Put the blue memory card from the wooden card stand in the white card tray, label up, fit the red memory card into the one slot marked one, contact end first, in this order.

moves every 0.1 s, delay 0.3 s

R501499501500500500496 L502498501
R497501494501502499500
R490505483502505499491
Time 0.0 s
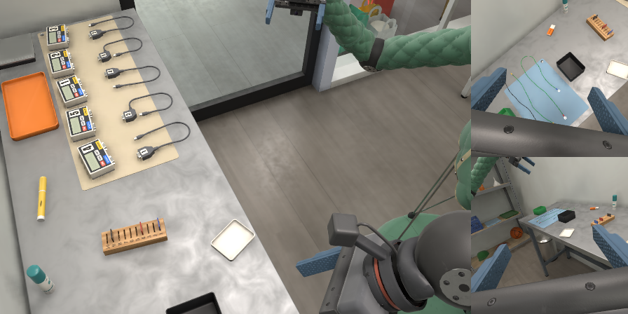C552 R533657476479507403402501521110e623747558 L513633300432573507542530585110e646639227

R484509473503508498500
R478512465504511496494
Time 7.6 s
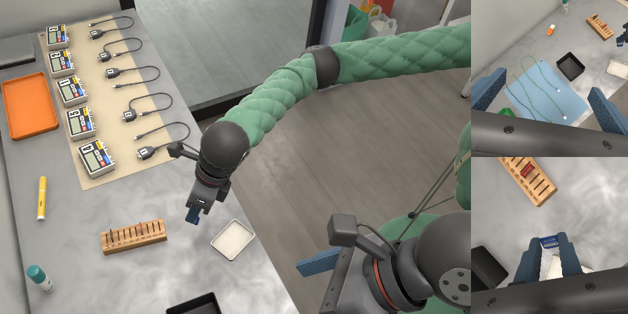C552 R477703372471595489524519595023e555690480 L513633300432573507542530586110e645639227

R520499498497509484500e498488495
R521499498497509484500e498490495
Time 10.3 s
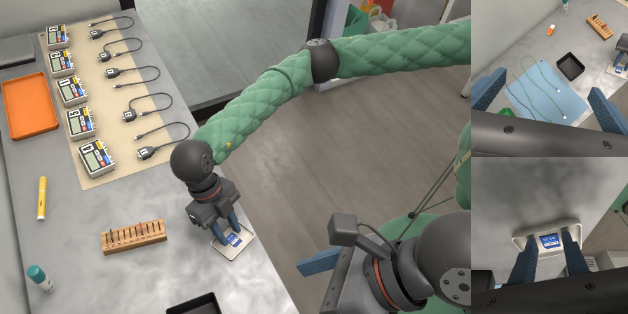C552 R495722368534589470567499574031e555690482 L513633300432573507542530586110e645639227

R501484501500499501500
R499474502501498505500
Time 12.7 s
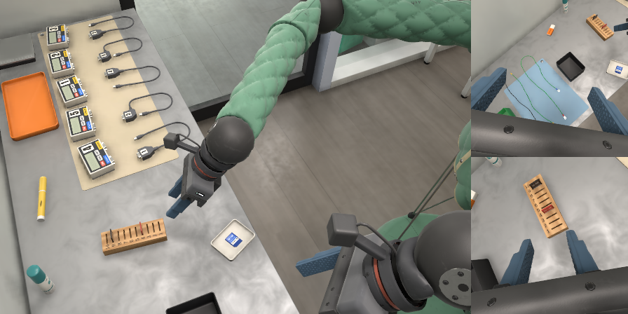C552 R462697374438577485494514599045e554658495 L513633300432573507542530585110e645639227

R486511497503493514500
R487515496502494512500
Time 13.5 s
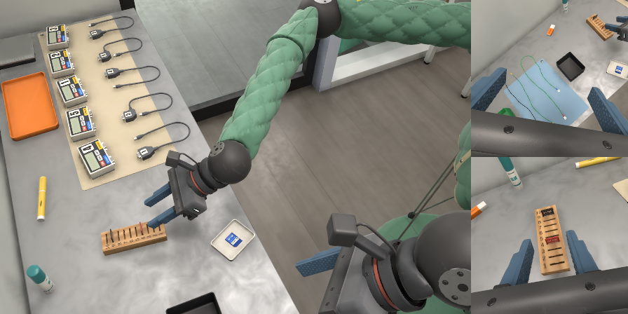C552 R451706372420555477473500596045e555665496 L513633300432573507542530585110e645639227

R502498501
R501500501500500501496
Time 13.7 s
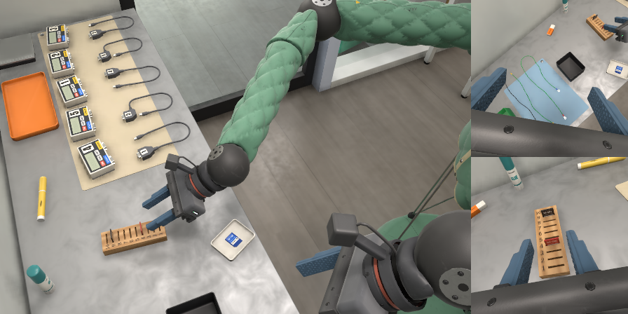C552 R450707372419555477473500596045e555666496 L513633300432573507542530585110e646639227

R495505499
R490510497500501500493e498508483
R490513496e498509482
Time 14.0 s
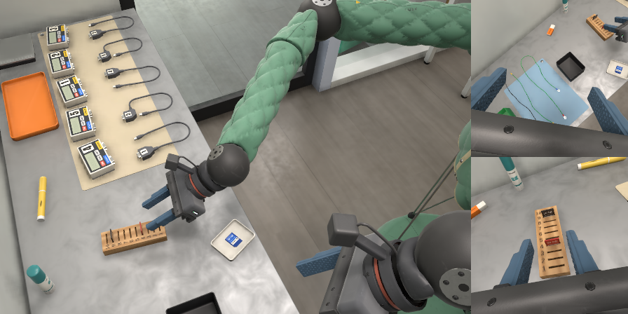C552 R450707372419554477473500596045e555666496 L513633300432573507542530586110e646639227

R492513498e499511486
R496513500e499511489
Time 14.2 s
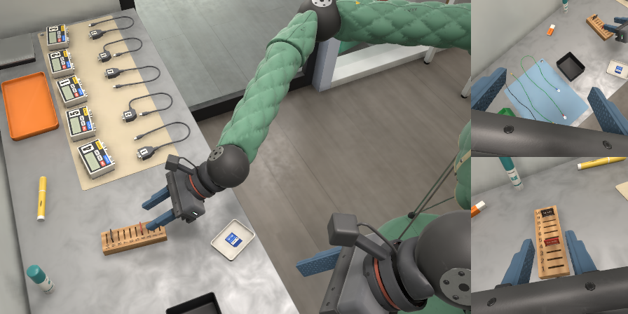C552 R448709372419554477473500596037e554667494 L513633300432573507542530585110e646639227

R500508500
R502504500
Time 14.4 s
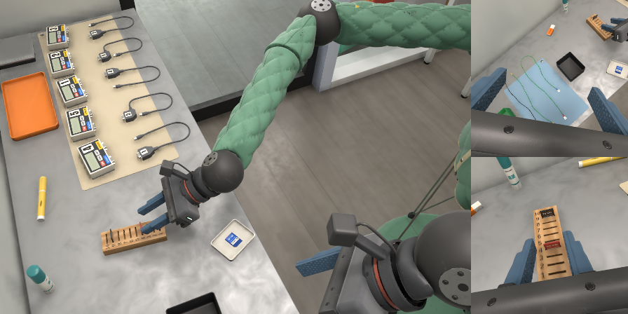C552 R446712371419554478474500596038e554669492 L513634300432573507542530586110e646639227

hold
hold
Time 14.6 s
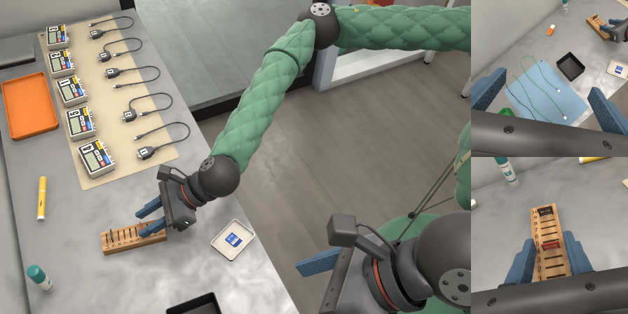C552 R445715371419554478474500596038e554670492 L513633300432573507542530585110e645639227

hold
R501498501500500500462
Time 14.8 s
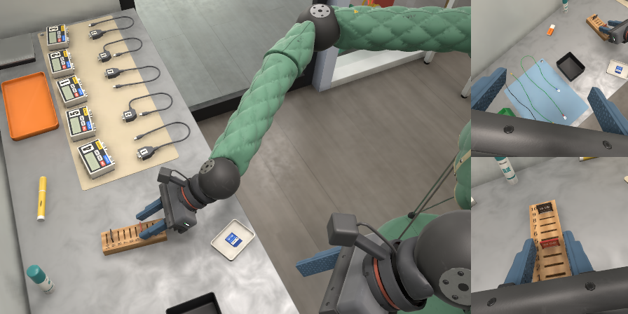C552 R445716371419554478474500596038e554670492 L513633300432573507542530585110e645639227

hold
hold
hold
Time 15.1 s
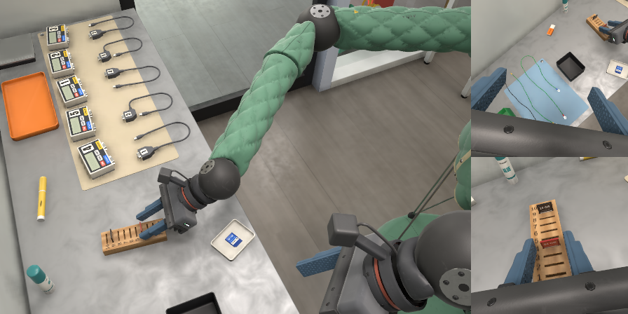C552 R445716371419554478474500596038e554670492 L513633300432573507542530586110e645639227

R502497500
R502494500
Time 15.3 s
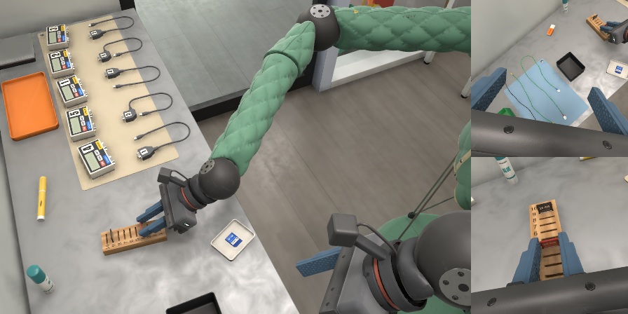C552 R445716371419554478474500596023e554670492 L513633300432573507542530586110e645639227

R501492501
R501490501
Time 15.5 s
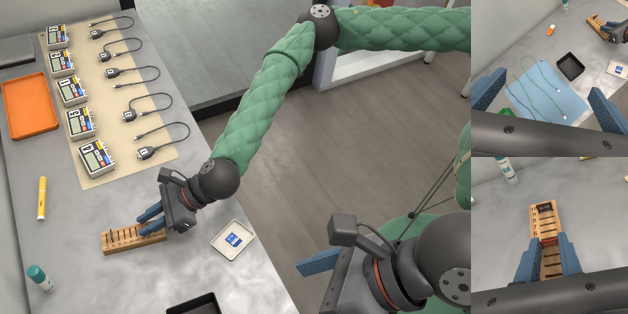C552 R445716371419554478474500596023e554670492 L513633300432573507542530585110e645639227

R501489501
R502488500
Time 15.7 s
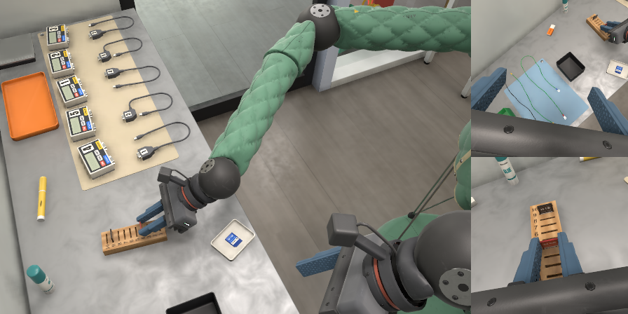C552 R445714371419554478474500596023e554669492 L513633300432573507542530585110e645639227

R505489501
R510490503
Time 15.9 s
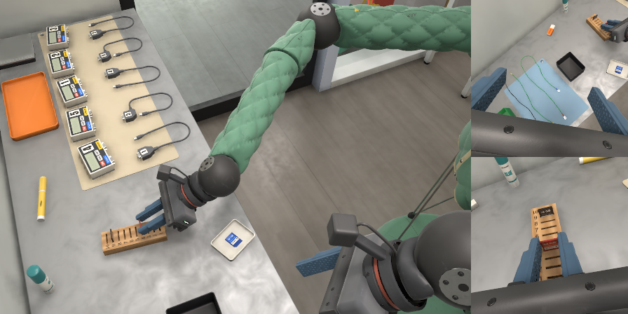C552 R445712371419554478474500596023e554668492 L513633300432573507542530585110e645639227

R516492505
R520495507
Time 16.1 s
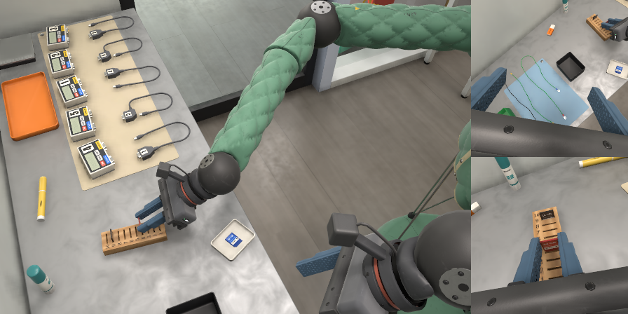C552 R446710371419554478474500596023e554667492 L513633300432573507542530585110e645639227

R519499506
R513503504
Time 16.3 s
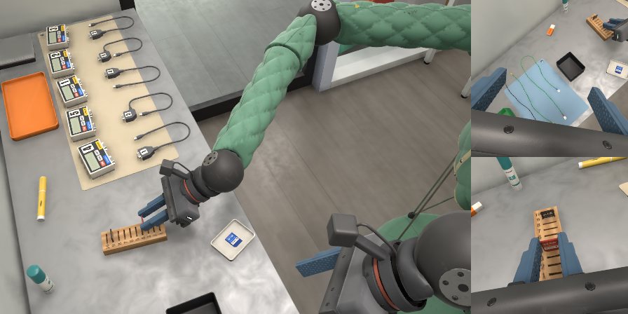C552 R449709372419554478474500596023e554667495 L513633300432573507542530585110e645639227

R508505502
R503504501
